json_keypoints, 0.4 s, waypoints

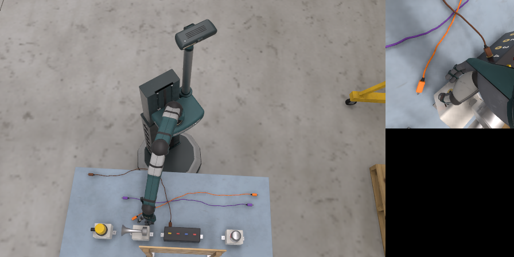R 480 -495 891, -13 -67 -73, 45 61 -65, 40, tips 15 19 124, 24 74 125, 7 75 125. Base. Camera 878 -536 3116, -31 27 -91, 56 83 5
{"arm": {"points": [496.5, -413.7, 977.7, 466.9, -513.0, 910.2, 493.8, -476.1, 871.0], "thumb": [15.5, 19.5, 124.2], "index": [24.2, 74.3, 125.3], "middle": [6.5, 75.1, 125.0]}, "base": [0.0, 0.0, 0.000]}

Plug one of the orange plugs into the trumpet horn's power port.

{"arm": {"points": [476.0, -400.3, 991.3, 435.6, -496.2, 923.7, 471.2, -462.3, 883.9], "thumb": [15.5, 17.5, 124.2], "index": [24.1, 76.1, 125.3], "middle": [6.5, 75.3, 125.0]}, "base": [-0.1, 0.0, 0.000]}
